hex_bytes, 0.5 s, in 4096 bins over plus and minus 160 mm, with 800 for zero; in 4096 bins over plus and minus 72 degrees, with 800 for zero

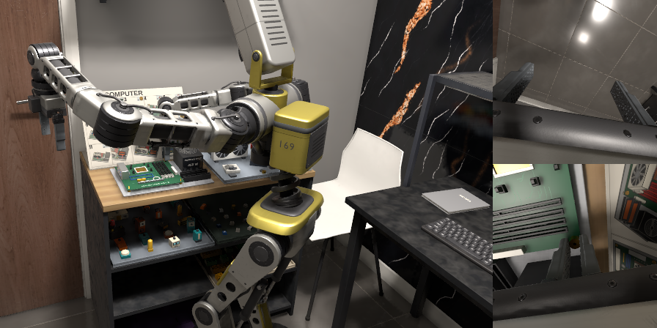R -265 754 1680, 0 100 0, -49 0 87, 15. L -464 466 1108, 0 100 0, 61 0 -79, 110. Base. Camera 798, 3 41 91, 100 -7 0

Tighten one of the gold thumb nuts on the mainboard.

8008008008008007C4BA8800800800800800800000800800800
